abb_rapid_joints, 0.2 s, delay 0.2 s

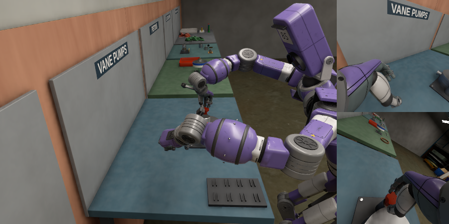R joints 140 13 -120 68 -79 108 -28, 574 -162 117, 0 0 -100, -29 -96 0, 31, tips 11 23 124, 26 67 125, 8 72 125, -10 43 55. L joints 125 73 -85 79 -60 61 -172, 576 346 192, -5 -57 -82, -100 9 0, 53, tips 15 -13 124, 24 -81 126, 6 -81 125, -10 -40 66. Torso joints 370. Base. Camera 326 1106 698, 31 -85 -42, -95 -31 -6
T_ROB_R: MoveAbsJ [140.2,13.5,-120.1,68.0,-79.4,108.2,-28.1], vmax, fine, tool0;
T_ROB_R: g_MoveTo 31.4;
T_ROB_R: Set_thumb [11.1,23.3,123.6];
T_ROB_R: Set_index [25.6,67.5,124.7];
T_ROB_R: Set_middle [7.6,72.0,125.4];
T_ROB_R: Set_ring [-10.0,43.0,55.2];
T_ROB_L: MoveAbsJ [125.3,72.6,-84.7,79.0,-59.8,60.6,-172.3], vmax, fine, tool0;
T_ROB_L: g_MoveTo 52.6;
T_ROB_L: Set_thumb [15.2,-13.0,124.4];
T_ROB_L: Set_index [23.8,-80.6,125.5];
T_ROB_L: Set_middle [6.2,-80.6,125.5];
T_ROB_L: Set_ring [-9.8,-40.4,65.7];
Set_torso [370.5];
Set_base [0.0,0.0,0.0];

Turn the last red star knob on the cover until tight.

T_ROB_R: MoveAbsJ [140.1,13.5,-119.9,67.8,-78.7,108.5,-27.6], vmax, fine, tool0;
T_ROB_R: g_MoveTo 36.2;
T_ROB_R: Set_thumb [9.1,21.6,123.7];
T_ROB_R: Set_index [25.1,71.0,125.0];
T_ROB_R: Set_middle [8.5,74.9,125.6];
T_ROB_R: Set_ring [-9.9,42.6,55.6];
T_ROB_L: MoveAbsJ [125.3,72.7,-84.7,79.0,-59.8,60.6,-172.3], vmax, fine, tool0;
T_ROB_L: g_MoveTo 52.7;
T_ROB_L: Set_thumb [15.1,-13.0,124.4];
T_ROB_L: Set_index [24.0,-81.0,125.5];
T_ROB_L: Set_middle [6.3,-80.7,125.5];
T_ROB_L: Set_ring [-9.9,-40.9,64.9];
Set_base [0.1,0.2,0.0];
